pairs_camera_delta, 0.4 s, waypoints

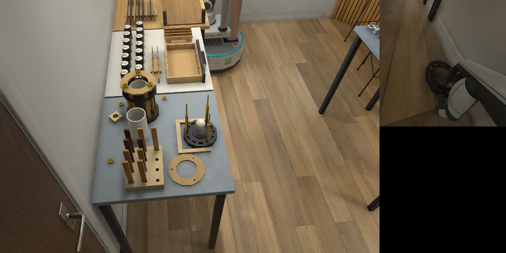R -477 -779 3120, -2 66 75, -52 64 -57, 14, tips 24 42 155, 26 90 157, 9 64 89, -14 60 80, -31 59 72. Base. Camera 1950, 0 -64 -77

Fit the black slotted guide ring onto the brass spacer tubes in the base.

position x=+0 y=+0 z=+0 rotation rx=-0.1 ry=-0.1 rz=+0.0 grip=-14 thumb thumb_x=+3 thumb_y=+21 thumb_z=-10 index index_x=+3 index_y=-21 index_z=-11 middle middle_x=+0 middle_y=+0 middle_z=+0 ring ring_x=+0 ring_y=+0 ring_z=+0 little little_x=+0 little_y=+0 little_z=+0 | base forward=-16 left=+24 turn_left=+0.1
